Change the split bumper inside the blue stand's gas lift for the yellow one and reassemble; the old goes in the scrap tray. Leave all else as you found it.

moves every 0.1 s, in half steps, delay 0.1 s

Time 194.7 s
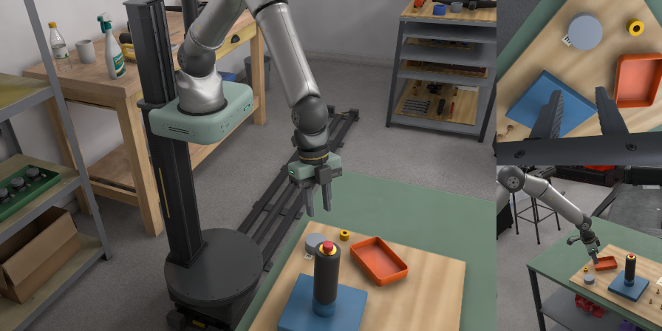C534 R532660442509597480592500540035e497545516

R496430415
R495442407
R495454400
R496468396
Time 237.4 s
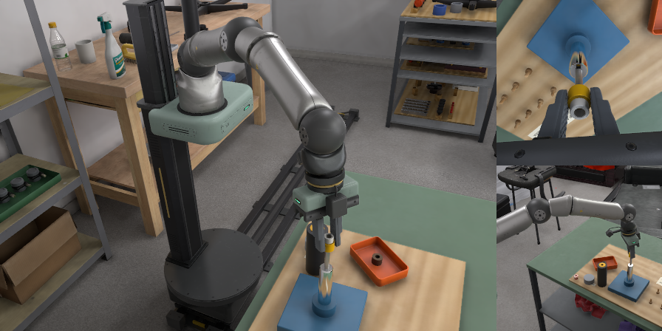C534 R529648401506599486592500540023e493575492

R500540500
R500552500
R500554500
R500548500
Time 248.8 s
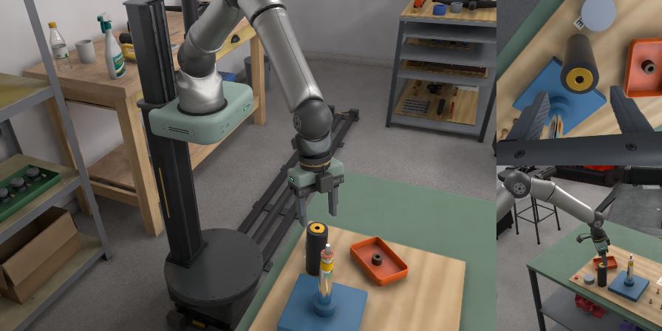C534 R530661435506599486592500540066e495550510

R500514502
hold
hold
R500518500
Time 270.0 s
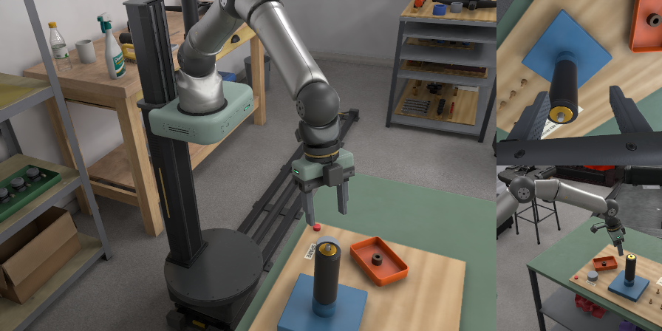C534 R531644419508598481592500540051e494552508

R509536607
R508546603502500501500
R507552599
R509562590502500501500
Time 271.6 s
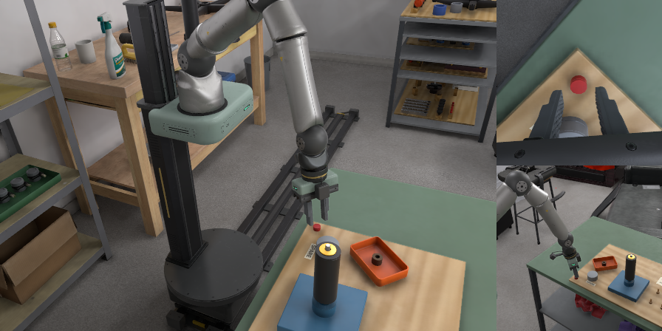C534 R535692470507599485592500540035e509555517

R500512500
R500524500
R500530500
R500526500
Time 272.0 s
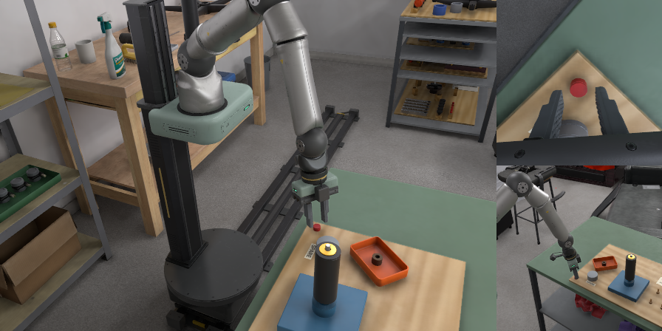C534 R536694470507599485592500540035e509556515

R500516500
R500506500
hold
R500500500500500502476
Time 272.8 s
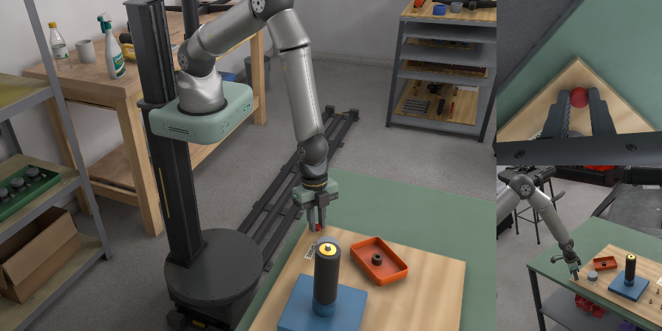C534 R536698470506599485592500540019e511559514

hold
R500488500
R500472500
R499444496
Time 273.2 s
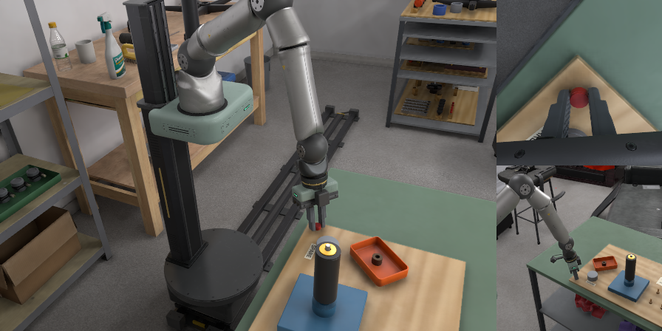C534 R536696470507599485592500540019e511559514

R498418490
R497402480
R499400467
R497402451
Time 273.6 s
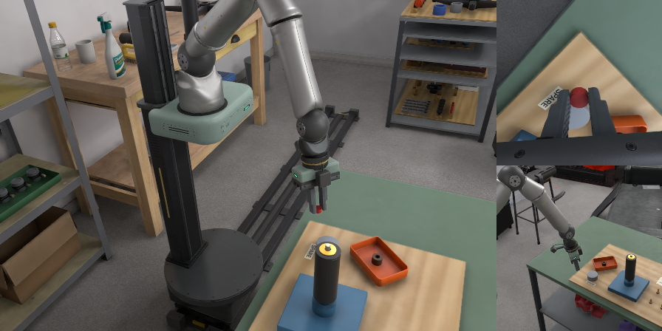C534 R535678467507599485592500540019e505548520

R494408440
R493418428
R493428419
R492436412
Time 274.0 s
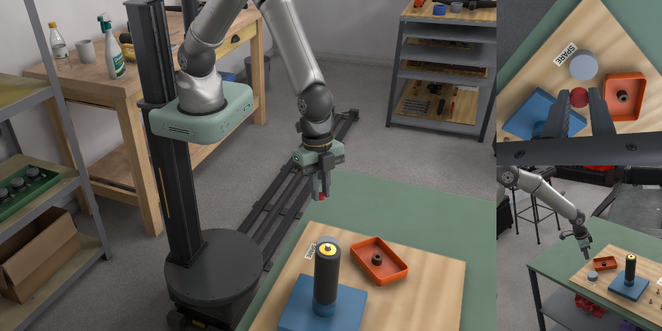C534 R534658453506599485592500540019e498541522

R493444407
R491452401
R492460397
R492470395
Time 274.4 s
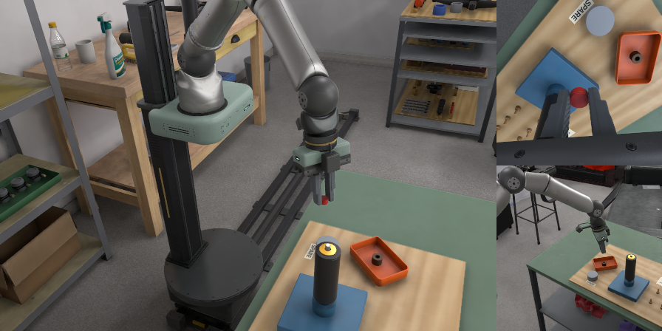C534 R532646432506599485592500540019e495545515

R491478393
R492486395
R492496403
R496508429
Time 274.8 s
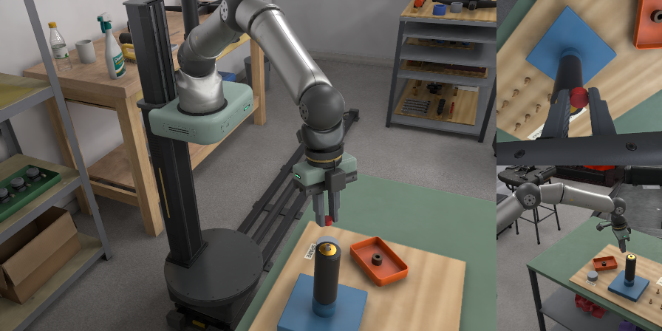C534 R530642409506599486592500540019e494560501

R499514459
R500508484
hold
hold
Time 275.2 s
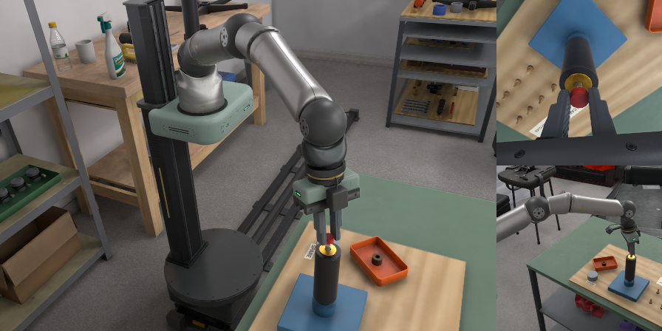C534 R529644401506599485592500540019e493573493

R500500500
hold
R500504500
R500510500
R500516500
R500518500
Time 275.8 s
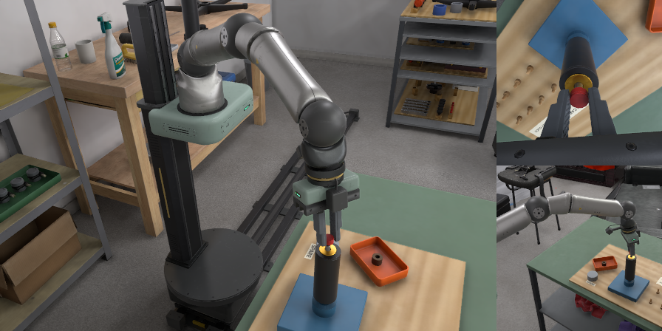C534 R529645401506599485592500540019e493573493

R500520500
R500522500
R502520500
R500526500
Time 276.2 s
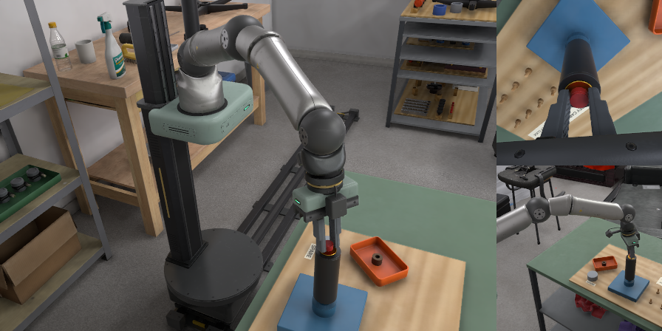C534 R529648401507599484592500540019e493574493

R500534500
R500540500
R500542500
hold
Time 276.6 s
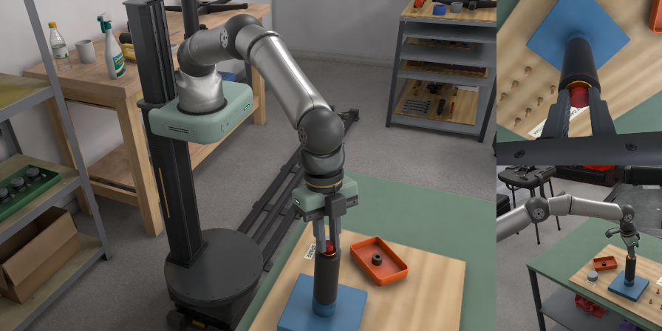C534 R529649401507598483592500540019e493574493

hold
R500546500
R500550500
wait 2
R500536500
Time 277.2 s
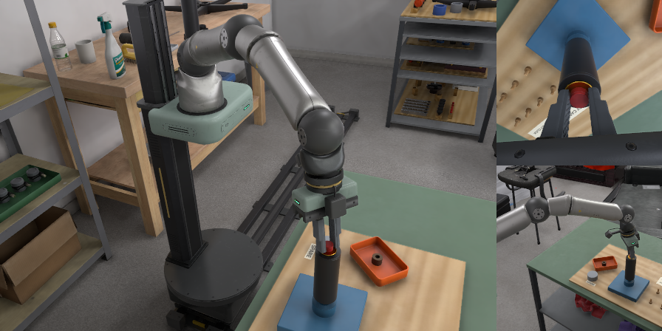C534 R529649401507598483592500540019e493574493

R500524500
R500510500
R500500500
R500496500
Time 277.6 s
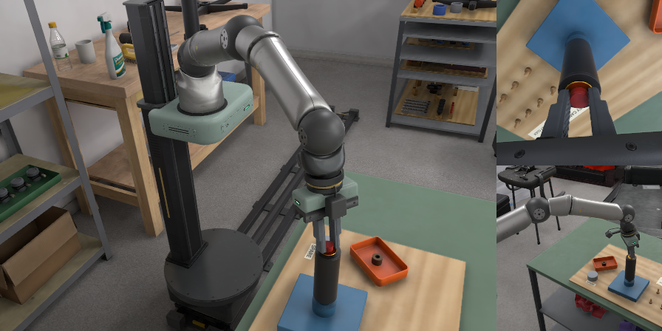C534 R529649401507599484592500540019e493574493

hold
hold
R500496500500500500515
hold
hold
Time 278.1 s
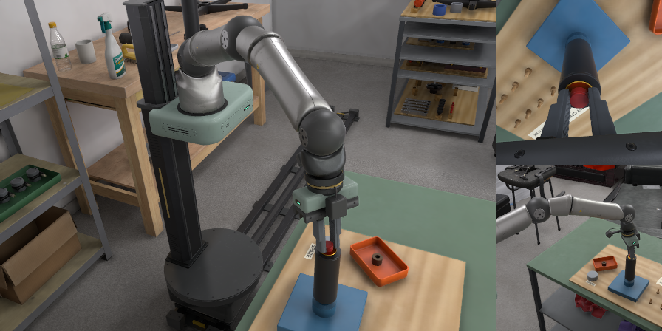C534 R529649401507599484592500540019e493574493

hold
R500494500
R500480502
R502472510
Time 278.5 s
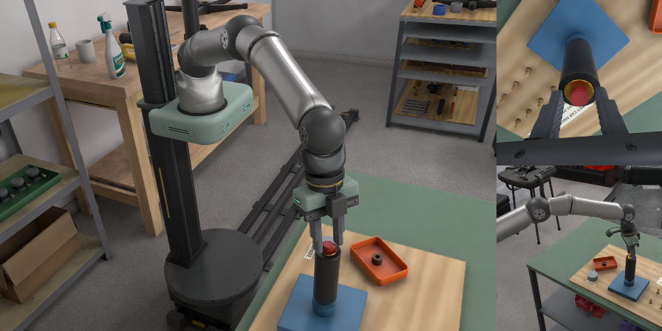C534 R529648401507599485592500540034e493574493

R506474527
R510484553
R514500579
R518516592500500500538
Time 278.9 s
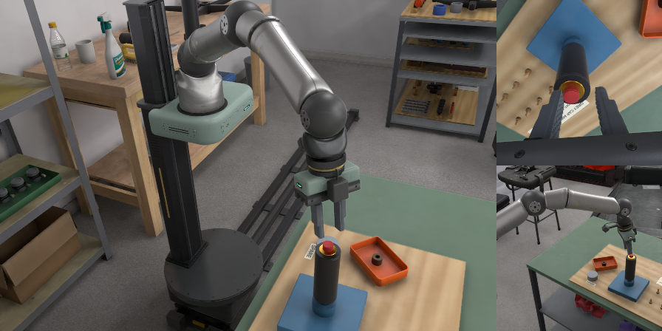C534 R531643407507599484592500540034e494565498

R518532596
R518546592
R516556587
R516566578
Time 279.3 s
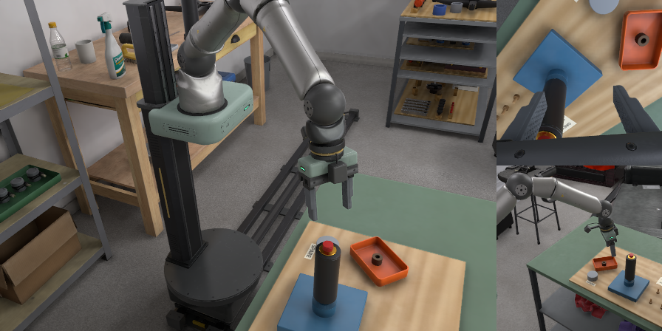C534 R535649428507598484592500540072e496551510

R514576569
R511584557
R509592547
R506596536
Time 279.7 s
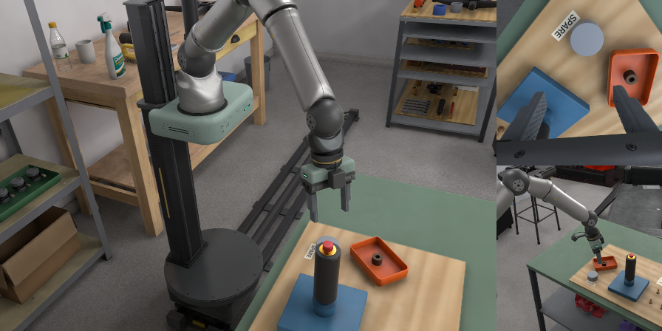C534 R538665443507599484592500540072e501550514

R505594521
R503578512
R501552506
R500528502
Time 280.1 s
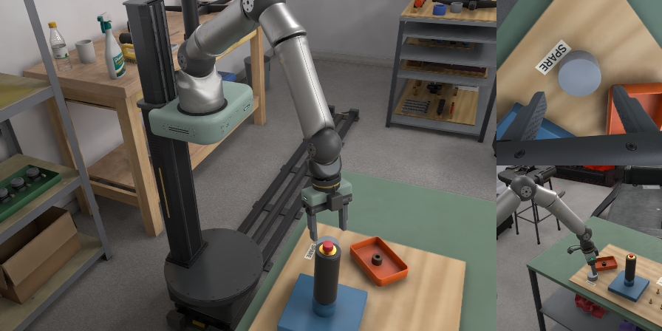C534 R539685448507599485592500540072e506559510

hold
R500502500
hold
hold
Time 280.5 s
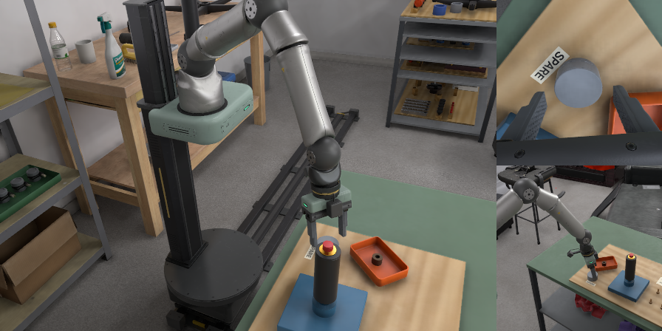C534 R539689449507599484592500540072e507562509

R500516500
R500532500
R500538500
R500534500
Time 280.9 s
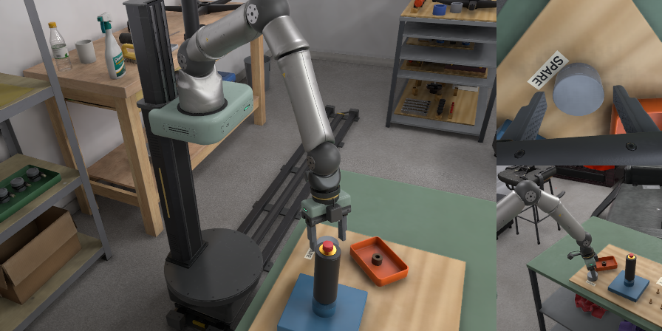C534 R539693449507599485592500540072e508564508

R500520500
R500508500
hold
R500500500500500500473
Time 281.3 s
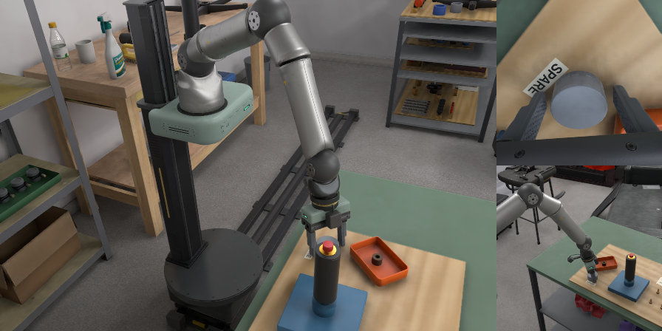C534 R539697449507599484592500540072e509567506

hold
R500500500
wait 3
R500488500
R500472500
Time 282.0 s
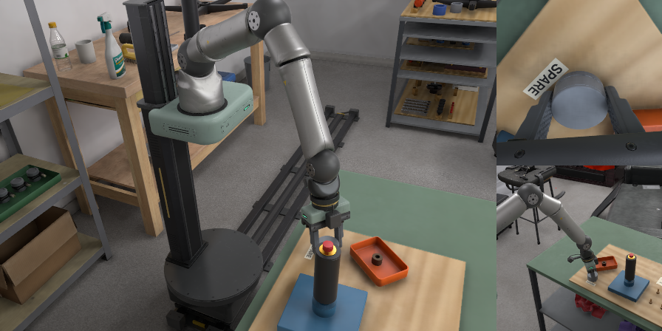C534 R539697449507599485592500540055e509567506

R500444498
R499420494
R497402486
R495398479
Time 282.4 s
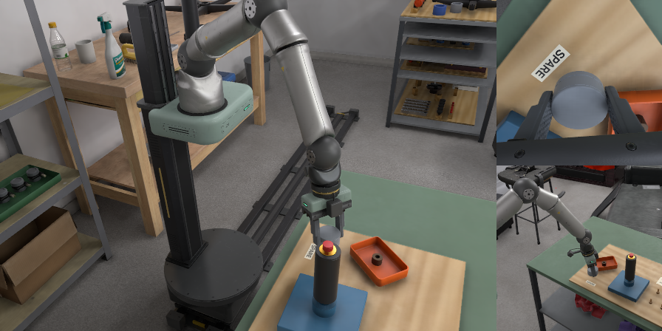C534 R539685448507599484592500540055e506560510

R493398469
R492402459
R490406447
R487414437
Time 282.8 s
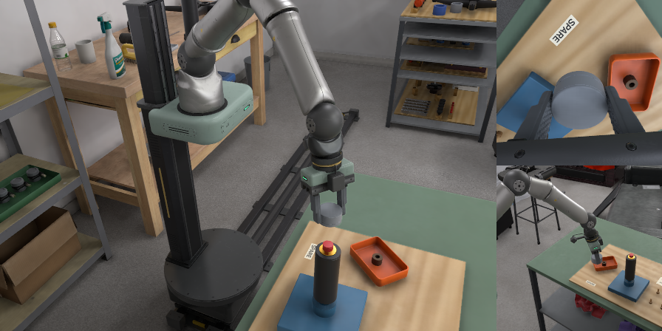C534 R538663441507599484592500540055e500550514

R485424427
R485434419
R483446410
R482458404500500500500
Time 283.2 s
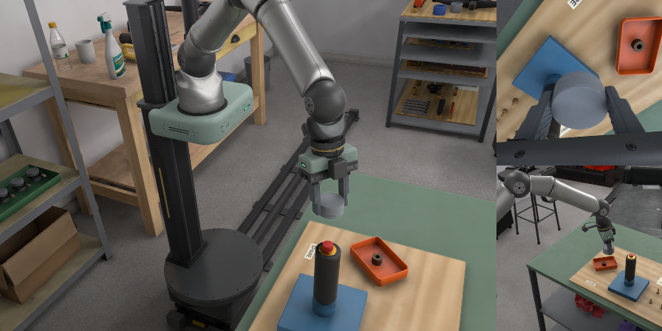C534 R535645426507599485592500540055e496551510

R482478404
R483494410
R487510437
R494518466
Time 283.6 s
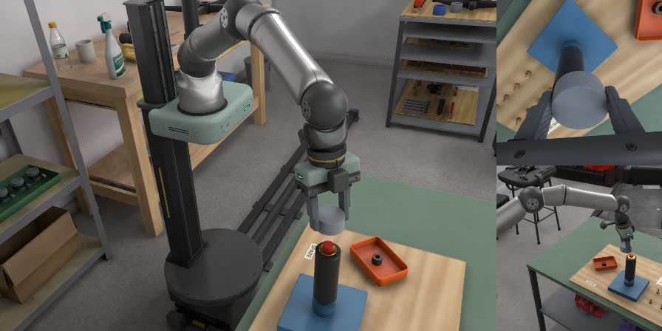C534 R530640405506599485592500540055e493566497

R499512488
hold
hold
hold
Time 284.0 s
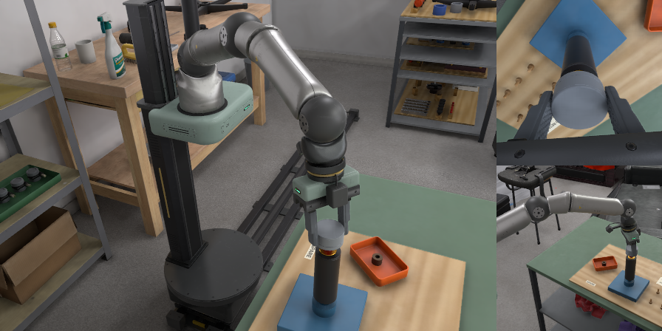C534 R529642401507599485592500540055e493572493

R500512498503500493500
R498522499506500488500
R495526497507500486500
R498524499507500486500
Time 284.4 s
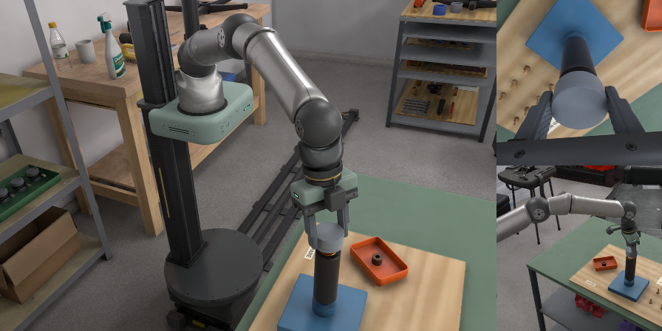C534 R529645401511599487592495540055e491573492

R500518500504500491500
R502510501
R505504503498500500500
R505502503499500504500
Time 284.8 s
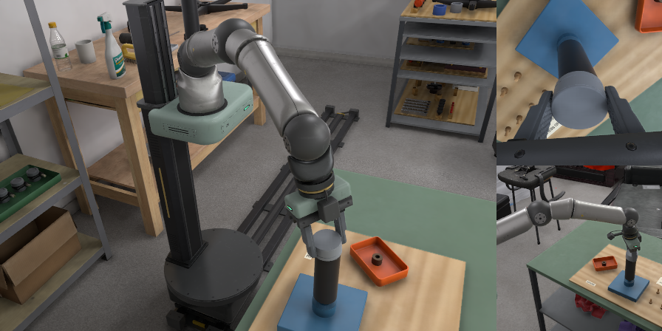C534 R529649401517598490591488540055e488575490

R504502501496500511500
R502504500492500516500
R500506500493500514500
R500512500497500507500
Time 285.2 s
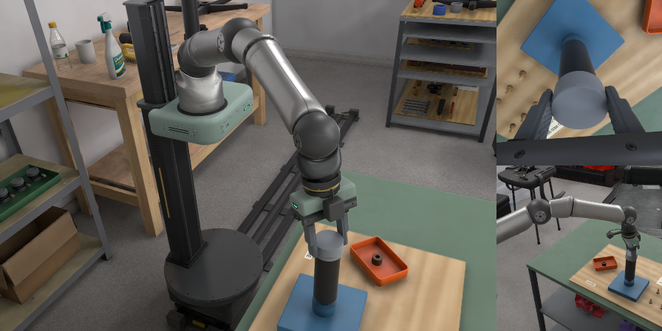C534 R530649401510599486592497540055e492575492

R500520498
R500526500
R500534500
R500544500
